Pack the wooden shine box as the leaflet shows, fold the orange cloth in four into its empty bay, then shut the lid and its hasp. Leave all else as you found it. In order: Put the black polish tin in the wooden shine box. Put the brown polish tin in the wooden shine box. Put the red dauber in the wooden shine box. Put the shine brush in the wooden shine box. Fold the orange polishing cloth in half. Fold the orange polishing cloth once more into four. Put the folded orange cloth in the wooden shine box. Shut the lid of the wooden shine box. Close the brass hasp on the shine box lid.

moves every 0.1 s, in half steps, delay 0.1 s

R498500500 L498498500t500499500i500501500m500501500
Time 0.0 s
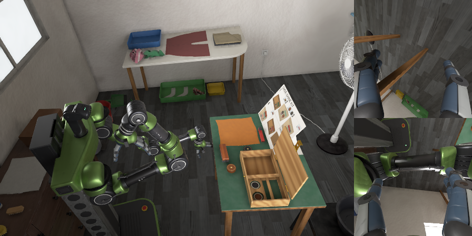C543 R428714423500600500597500522126t500425646i512574647m488574647e473738434 L516877554547588511414548480126t500575645i512426647m488426647e421826532

L476506500496482494500t500491500i500509500m500509500
L444518504490452482500t500488500i500512500m500512500
L412532506484424478500t500489500i500511500m500511500
L392538508478408476500t500489500i500511500m500511500
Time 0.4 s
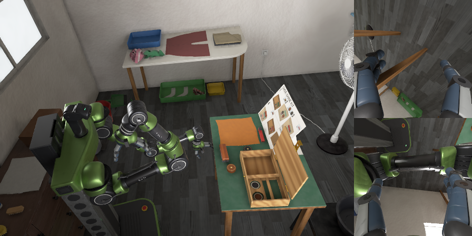C543 R429714423500600500597500522126t500425646i512574647m488574647e473739434 L512879554549586515420551468113t500566646i512436647m488436647e418829531

L386540508472402482500t500489500i500511500m500511500
L382542508468400490500t500489500i500511500m500511500
L384542508466400496500t500489500i500511500m500511500
L384542510466398500500t500500499i500500499m500500499
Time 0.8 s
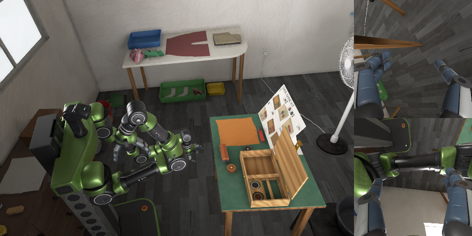C543 R428714423500600500597500522126t500425646i512574647m488574647e473739434 L495885556545585528454549426088t500553646i512448647m488448647e398842529

L384540510464400504500t500490500i500508500m500508500
L382540510464400506500t500497500i500504500m500504500
R496498498 L382538510462400506500t500495500i500505500m500505500
L380538510462400506500t500490499i500508500m500508500
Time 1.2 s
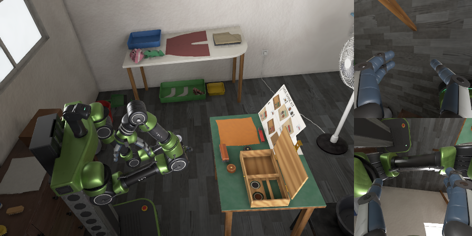C543 R429714423500600500597500522126t500425646i512574647m488574647e473739434 L476892558527591531500532405074t500546646i512455647m488455647e383847527

L380536512462400506500t500478497i500517499m500517499
L380536512464400506500t500501500i500501500m500501500
L382536512464400504500i500495500m500495500
L382536510464400504500
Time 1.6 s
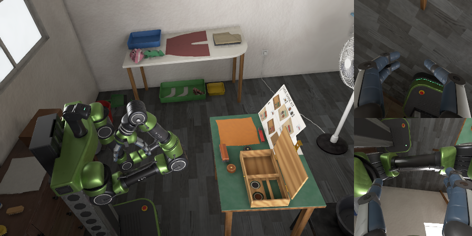C543 R428713423500600500597500522126t500425646i512574647m488574647e473739434 L457898559509597521550514415055t500536645i512463647m488463647e369850523

L382536512464400502500i500495500m500495500
L384536512464400502500
L384536512464400502500
L386536510466400502500
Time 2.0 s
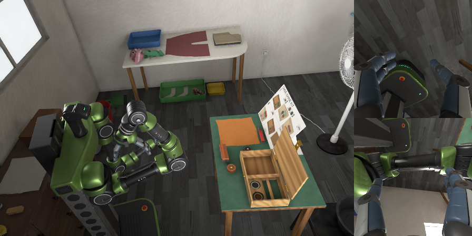C543 R428713423500600500597500522126t500425646i512574647m488574647e473739434 L438904561501600503588501452072t500545646i512456647m488456647e356851515

L384536510466400504500
L384536510466400504500
L406530508472418504500
L440520506
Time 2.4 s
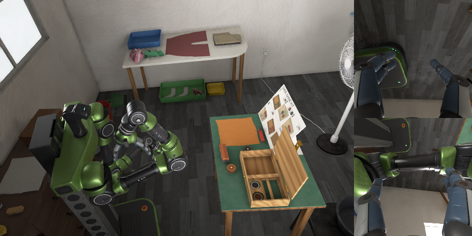C543 R428713423500600500597500522126t500425646i512574647m488574647e473739434 L420909562503599484600498505072t500545646i512456647m488456647e348849505

hold
hold
L498500500500498502500
hold
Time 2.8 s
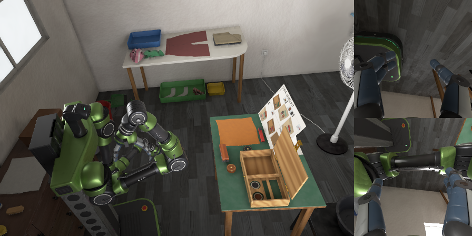C543 R428713423500600500597500522126t500425646i512574647m488574647e473739434 L415911563505598480598500521072t500545646i512456647m488456647e347849500

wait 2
L498498500
R498496500 L498494500
R498490500e500492500 L498488500e500490500
R498480500e500482500 L498480500e500480500
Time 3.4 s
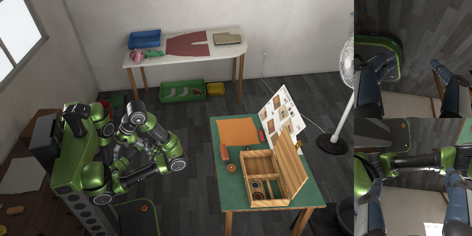C543 R428713423500600500597500522126t500425646i512574647m488574647e473739434 L415911563504598480598500521072t500545646i512456647m488456647e346849500

R498472498e500474500 L500472500e500470500
R498464498e500466500 L500464500e500462500
R498456498e500458500 L500454498e500454500
R498446498e500448500 L498446498e500448500
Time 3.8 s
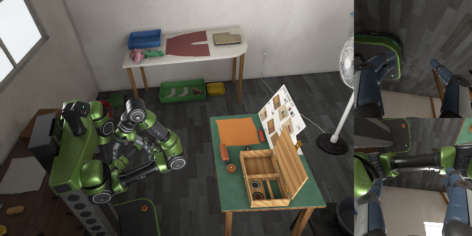C543 R428710423500600500597500522126t500425646i512574647m488574647e473735434 L415908563504598480598500521072t500545646i512456647m488456647e346845500

R496438500e500440500 L498438500e500444500
R496432500e498434500 L498432500e500442500
R496430500e498432500 L500430500e500442500
R498436498e500438500 L500434500e500442500
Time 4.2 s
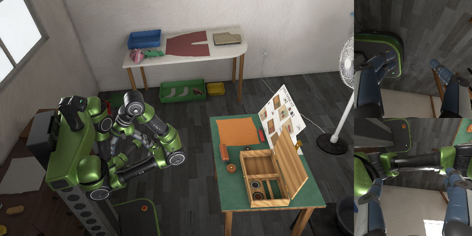C543 R428701423500600500597500522126t500425646i512574647m488574647e472726434 L415898563504598480598500521072t500545646i512456647m488456647e346836500

R498438498e500440498 L498438498e500442500
R498440498e500442498 L498440500e500442500
R498440498e500442500 L498440500e500442500
R498440500e500442500 L498440500e500442500
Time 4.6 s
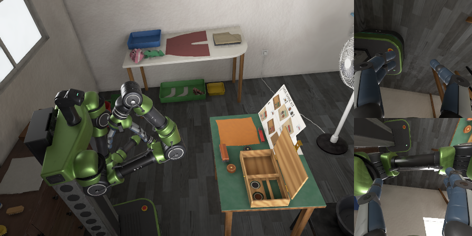C543 R428692423500600500597500522126t500425646i512574647m488574647e472716434 L415889563504598480598500521072t500545646i512456647m488456647e346827500

R496444500e500444500 L500444500e500442500
R496442500e500444500 L500442500e500442500
R496444498e500446500 L500444498e500442500
R498440498e500442500 L498440500e500442500
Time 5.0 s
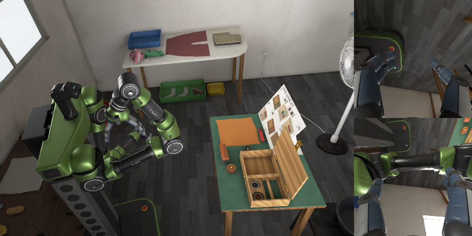C543 R428681423500600500597500522126t500425646i512574647m488574647e472707434 L415879563504598480598500521072t500545646i512456647m488456647e346818500

R498442498e500444500 L498442500e500442500
R498440498e500442500 L498440500e500442500
R498442500e500444500 L498440500e500442500
R498442500e500444500 L498442500e500442500
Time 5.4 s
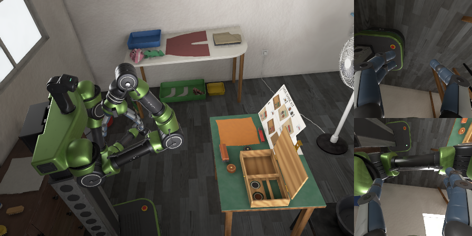C543 R428673423500600500597500522126t500425646i512574647m488574647e472697434 L415871563504598480598500521072t500545646i512456647m488456647e346809500

R496444500e500446500 L498444498e500442500
R496440498e500442500 L500442498e500442500
R496442498e500444500 L500440498e500442500
R498442498e500444500 L500440500e500442500
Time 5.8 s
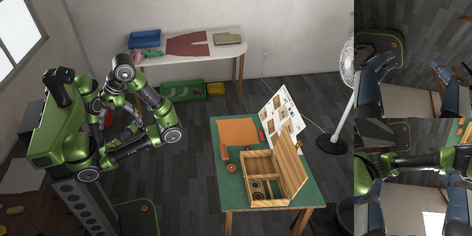C543 R428663423500600500597500522126t500425646i512574647m488574647e472689434 L415861562504598480598500521072t500545646i512456647m488456647e346800500

R498440498e500444500 L498440500e500442500
R498442498e500444500 L498442500e500442500
R496440500e500442500 L498440500e500442500
R496442500e500444500 L498442500e500442500
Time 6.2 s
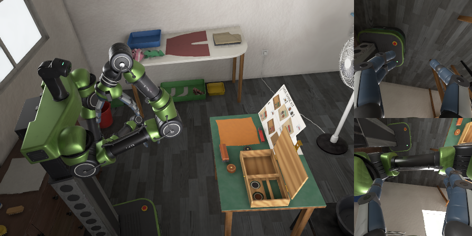C543 R429654423500600500597500522126t500425646i512574647m488574647e472679434 L415852563504598480598500521072t500545646i512456647m488456647e346791500

R496440500e500442500 L498440500e500442500
R498440498e500442500 L498440500e500442500
R498440498e500442500 L498440500e500442500
R498442498e500444500 L498440500e500442500
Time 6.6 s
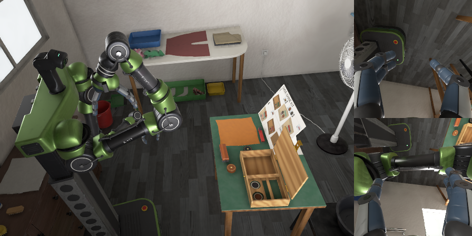C543 R428645423500600500597500522126t500425646i512574647m488574647e472670434 L415842563504598480598500521072t500545646i512456647m488456647e346782500

R496442498e500444500 L500442498e500442500
R496444498e500446500 L500444498e500442502
R496444498e500444500 L498444498e500442500
R498444500e500446500 L498442500e500442500
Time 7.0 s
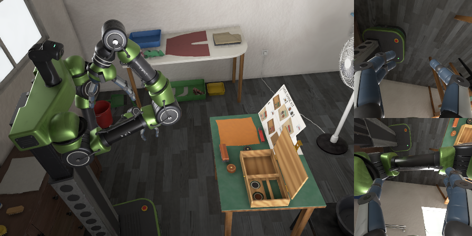C543 R428636423500600500597500522126t500425646i512574647m488574647e472661434 L415833562504598480598500521072t500545646i512456647m488456647e346772500

R498442500e500444500 L498440500e500442500
R498440500e500444500 L498440500e500442502
R496440498e500442500 L498442500e500442502
R496442498e500444500 L498442500e500442502
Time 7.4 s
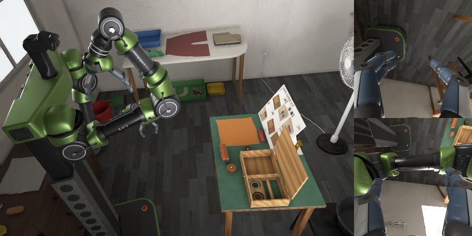C543 R429627423500600500597500522126t500425646i512574647m488574647e472652434 L415824563504598480598500521072t500545646i512456647m488456647e346763500

R496446498e502448500 L498446500e500442502
R496452498e502454500 L498450500e500442502
R496460498e502460500 L498458498e500450502
R498468498e502470500 L500468498e500460502
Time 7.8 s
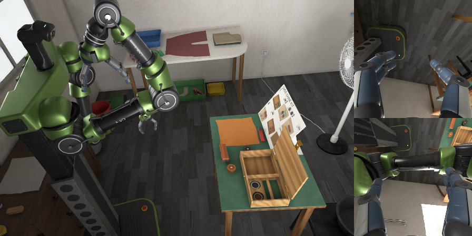C543 R428618423500600500597500522126t500425646i512574647m488574647e472643434 L415816563504598480598500521072t500545646i512456647m488456647e346754500

R498476500 L500476500e500474502
hold
L498492500
hold
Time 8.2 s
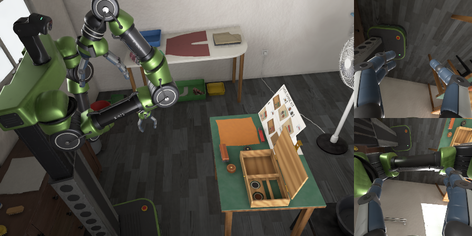C543 R429614423500600500597500522126t500425646i512574647m488574647e473639434 L415812563504598480598500521072t500545646i512456647m488456647e346749500

R496498498
hold
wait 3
R498500500500498502500
R498504502500496506500
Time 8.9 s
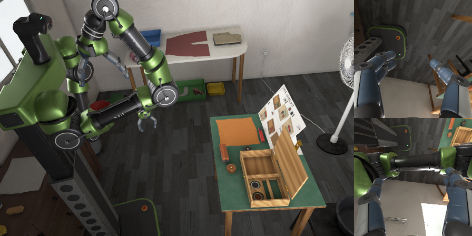C543 R429614423500600500597500522126t500425646i512574647m488574647e473639434 L415811563504598480598500521072t500545646i512456647m488456647e346749500

R498506504500496510500
R498510504500494512500
R498512506502492514500
R498516506502490518500
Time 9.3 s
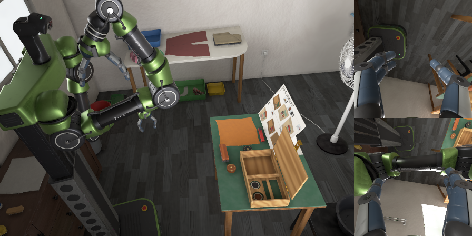C543 R429615424495600500597505525126t500425646i512574647m488574647e473641435 L415811563504598480598500521072t500545646i512456647m488456647e346749500

R498518508502488522500
R498520508502488526500
R498520510502486530500
R498522512502486532500
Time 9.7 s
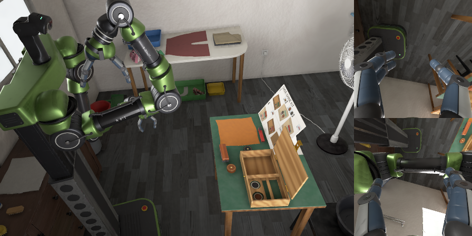C543 R428617425485599500594514530126t500425646i512574647m488574647e474648436 L415811563504598480598500521072t500545646i512456647m488456647e346749500

R496524512502484536500
R496526514504484540500
R496526514504484542500
R496526514506484546500
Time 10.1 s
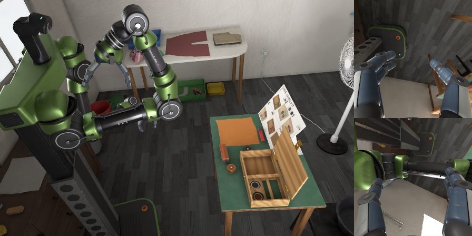C543 R428622427464593499586534539126t500425646i512574647m488574647e474659437 L415811563504598480598500521072t500545646i512456647m488456647e346749500

R496526514506484548500
R496524516506484552500
R496524518506484556500
R496522518506486560500
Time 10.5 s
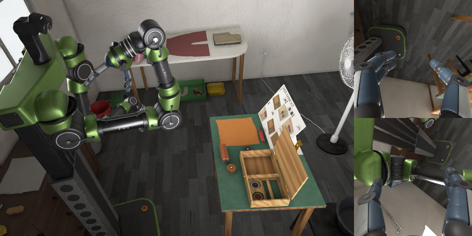C543 R427625430441580498570553547126t500425646i512574647m488574647e472674439 L415811563504598480598500521072t500545646i512456647m488456647e346749500

R498522520508488562500
R500520520508490566500
R504520520508490568500
R508518522506492570500
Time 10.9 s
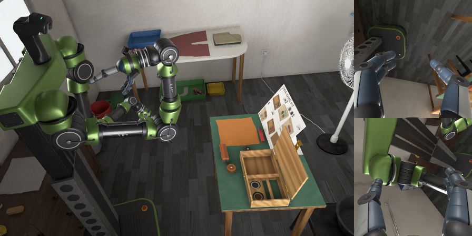C543 R427628433420560496549569553126t500425646i512574647m488574647e466692439 L415811563504598480598500521072t500545646i512456647m488456647e346749500

R512518524506496572500
R514520528504498574500
R520522528504502576500
R524524532502504578500
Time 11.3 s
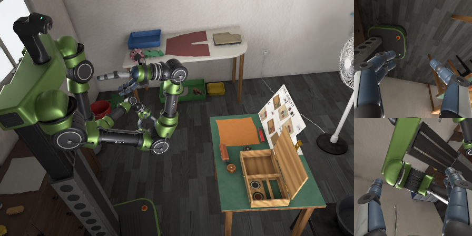C543 R428630437403525494517580557126t500425646i512574647m488574647e456711438 L415811563504598480598500521072t500545646i512456647m488456647e346749500

R530526534500508580500
R536532536496510582500
R540538538494512582500
R544546542490516582500
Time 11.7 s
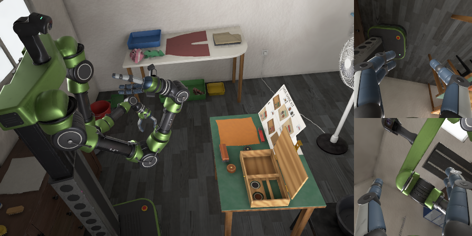C543 R434634443403476498479579557126t500425646i512574647m488574647e440728434 L415811563504598480598500521072t500545646i512456647m488456647e346749500

R546556546486518582500
R550566548482520580500
R550578550478522580500
R550588550474524578500
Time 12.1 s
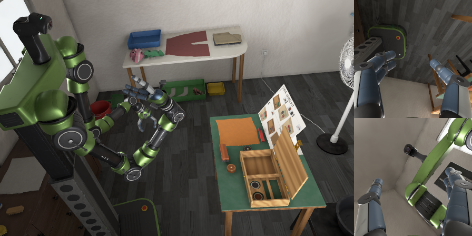C543 R441640450420441508454570555126t500425646i512574647m488574647e419742427 L415811563504598480598500521072t500545646i512456647m488456647e346749500

R546602550470524578500
R542616548466524576500
R536630548460524576500
R528642544456524572500
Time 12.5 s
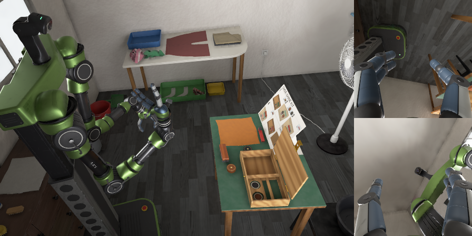C543 R450655458454416527434553553126t500425646i512574647m488574647e396750416 L415811563504598480598500521072t500545646i512456647m488456647e346749500

R518654540452524570500
R506666536448522568500
R492676528444520566500
R478682520440516562500
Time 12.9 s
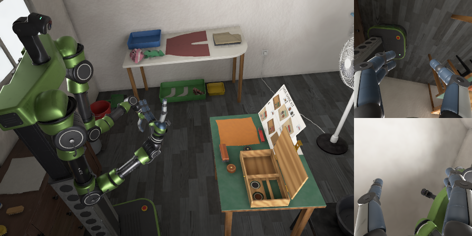C543 R455682467498417556422536551126t500425646i512574647m488574647e372750403 L415811563504598480598500521072t500545646i512456647m488456647e346749500

R462686510438514560500
R448690502436510558500
R438706498428508560500
R442718504418502560500
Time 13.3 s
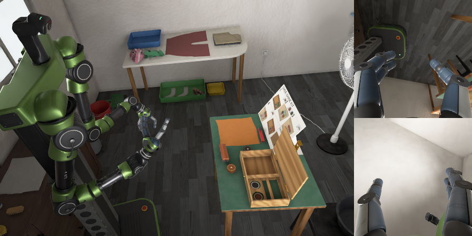C543 R451712469526444578415525547126t500425646i512574647m488574647e350743389 L415811563504598480598500521072t500545646i512456647m488456647e347749500

R464716518414498558500
R496696528416494552500
R524674528422494546500
R540656520428496542500
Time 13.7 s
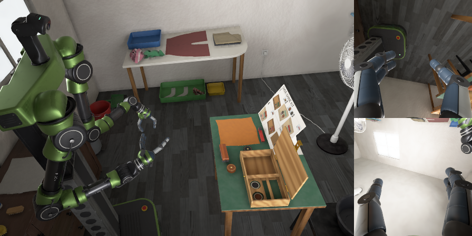C543 R446746472536493593408517537126t500425646i512574647m488574647e339735381 L415811562504598480598500521072t500545646i512456647m488456647e347749500

R544644504432498540500
R544634486434502540500
R540624470436506540500
R536616454440510538500
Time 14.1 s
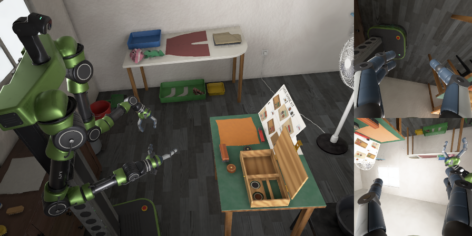C543 R453770473532534588405509530126t500425646i512574647m488574647e343739387 L415811563504598480598500521072t500545646i512456647m488456647e346749500

R532606444442512538500
R526594434444514538500
R522582430446514538500
R514570426450516536500
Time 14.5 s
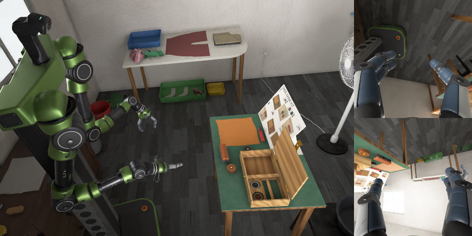C543 R457788464526565571406499535126t500425646i512574647m488574647e348743393 L415811563504598480598500521072t500545646i512456647m488456647e346749500

R508562424452518534500
R500552424456518534500
R492546424458520532500
R488538426458520530500
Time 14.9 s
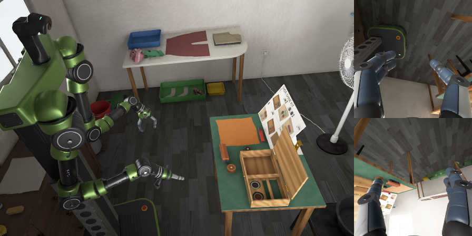C543 R459798452517585550411492544126t500425646i512574647m488574647e354745397 L415811563504598480598500521072t500545646i512456647m488456647e346749500

R482532430460520526500
R480524434462522524500
R476520438464522520500
R476514442466522518500
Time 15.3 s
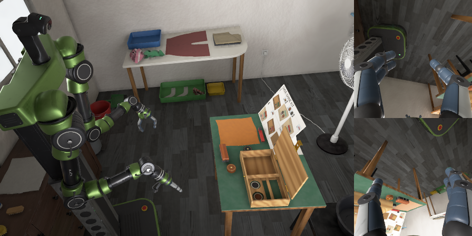C543 R456803440509595529418490556126t500425646i512574647m488574647e358747398 L415811563504598480598500521072t500545646i512456647m488456647e346749500

R476510448468520514500
R478506454472518512500
R480502458476516510500
R484500464478516508500
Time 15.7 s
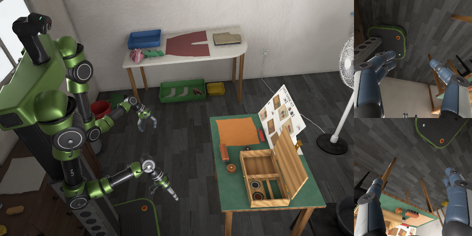C543 R452805432503599513425494566126t500425646i512574647m488574647e360747398 L415811563504598480598500521072t500545646i512456647m488456647e346749500

R486498470482514506500
R488498476486512504500
R490498482488508504500
R494498488
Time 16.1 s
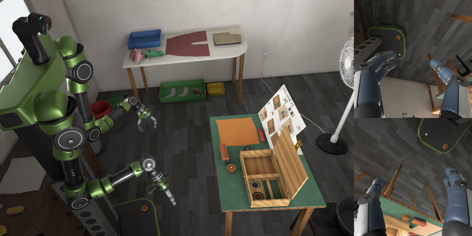C543 R450805427501600503431498572126t500425646i512574647m488574647e361748398 L415811563504598480598500521072t500545646i512456647m488456647e346749500

R496500492
R498500496498502500500
hold
hold
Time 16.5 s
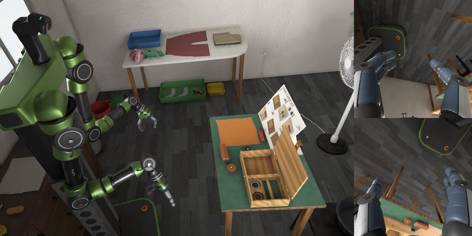C543 R450805426500600500432500573126t500425646i512574647m488574647e361748398 L415811563504598480598500521072t500545646i512456647m488456647e346749500

hold
E502503
E515521
E538552
E564587
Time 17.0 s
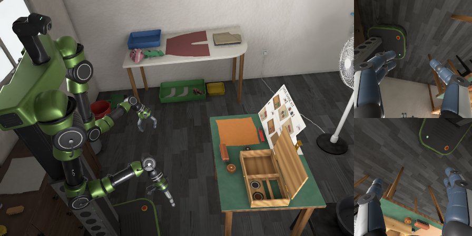C543 R450805426500600500432500573126t500425646i512574647m488574647e361748398 L415811563504598480598500521072t500545646i512456647m488456647e346749500

E584613
E591622
E583612
E562584
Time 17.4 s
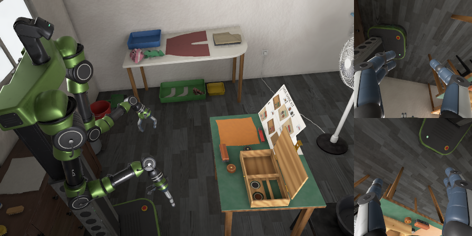C543 R450805426500600500432500573126t500425646i512574647m488574647e361748398 L415811563504598480598500521072t500545646i512456647m488456647e346749500

hold
hold
hold
hold
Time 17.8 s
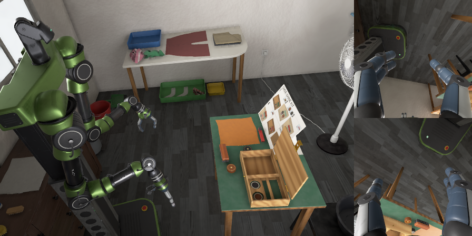C543 R450805426500600500432500573126t500425646i512574647m488574647e361748398 L415811563504598480598500521072t500545646i512456647m488456647e346749500

hold
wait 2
B501501499
B506503494
B514506486
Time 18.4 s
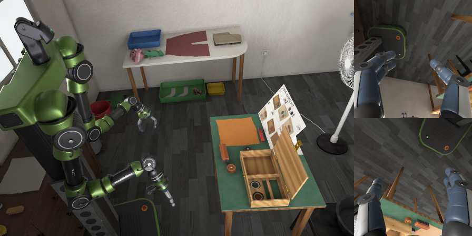C543 R450805425500600500432500574126t500425646i512574647m488574647e361748398 L416811563504598480598500521072t500545646i512456647m488456647e347749500

B523509478
B531513471
B538516464
B545518457
